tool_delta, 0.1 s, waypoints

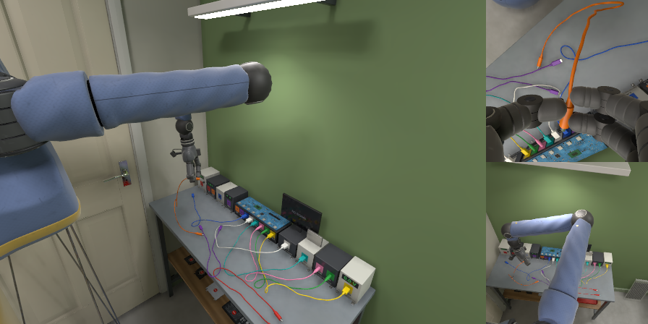R -224 556 1018, 11 99 -3, -1 3 100, 2, tips 0 -12 158, 15 12 159, -15 12 159. Base. Camera 814, 1 41 91, 100 -1 0

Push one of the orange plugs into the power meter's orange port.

R523539407493491492498t500515491i500488495m500487494 B500500500
